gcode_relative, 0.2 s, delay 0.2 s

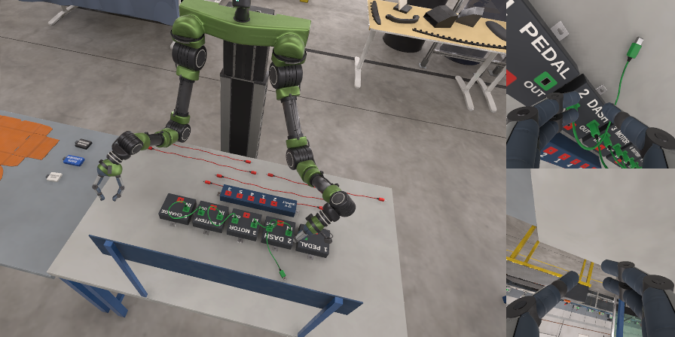R 710 -358 164, 68 11 -72, -43 86 -28, 27, tips 0 -23 146, 12 21 147, -12 21 146. L 664 426 123, 6 -32 -95, 78 -58 24, 27, tips 0 22 145, 12 -21 147, -12 -21 147. Base. Camera 1242 273 1203, -63 -8 -78, -22 97 8

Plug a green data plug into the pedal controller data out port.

T1 G91 G1 X0.0 Y0.0 Z0.0 A0.0 B0.0 C0.0 S26.9
T2 G91 G1 X13.5 Y-4.0 Z-1.7 A6.8 B-5.0 C-2.1 S26.4
